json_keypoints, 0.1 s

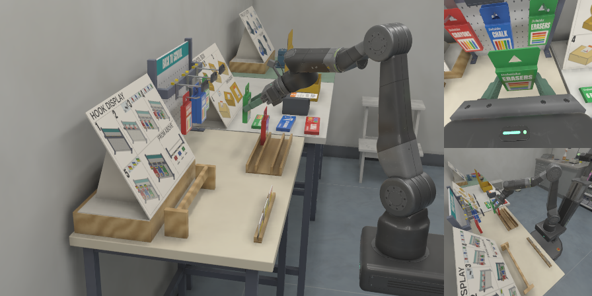R 590 -309 963, 83 3 -55, 3 -100 0, 69. Base. Camera 243 1537 1508, 22 -91 -35, -97 -24 1
{"arm": {"points": [489.9, -312.0, 1029.3, 588.7, -264.6, 963.4, 591.1, -353.3, 963.0]}, "base": [0.0, 0.0, 0.000]}

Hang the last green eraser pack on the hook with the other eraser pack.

{"arm": {"points": [530.5, -344.5, 1033.6, 630.0, -300.6, 968.2, 632.1, -383.1, 968.0]}, "base": [0.1, 0.0, 0.000]}
